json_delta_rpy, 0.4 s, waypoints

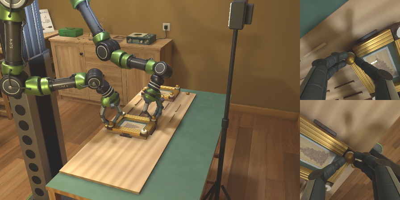R 373 -98 888, -6 -3 -100, -82 -57 6, 16, tips 0 -18 145, 12 16 146, -12 14 147. L 561 6 888, 4 4 -100, -67 -74 -6, 16, tips 0 19 144, 12 -13 146, -12 -15 147. Camera 888 -1212 1572, -25 87 -43, 96 27 -1

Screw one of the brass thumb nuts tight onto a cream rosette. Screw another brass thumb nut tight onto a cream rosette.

{"right": {"position": {"x": -0.8, "y": 0.1, "z": -0.3}, "rotation": {"roll": -0.1, "pitch": 0.1, "yaw": 53.1}, "grip": 0.14, "thumb": {"thumb_x": 0.0, "thumb_y": -0.5, "thumb_z": -0.3}, "index": {"index_x": 0.0, "index_y": 0.0, "index_z": -0.1}, "middle": {"middle_x": 0.0, "middle_y": 0.7, "middle_z": -0.3}}, "left": {"position": {"x": 1.0, "y": 0.5, "z": -0.1}, "rotation": {"roll": 0.5, "pitch": -0.1, "yaw": 55.2}, "thumb": {"thumb_x": 0.0, "thumb_y": -0.2, "thumb_z": -0.3}, "index": {"index_x": 0.0, "index_y": -0.3, "index_z": -0.5}, "middle": {"middle_x": 0.0, "middle_y": 0.3, "middle_z": -0.5}}}
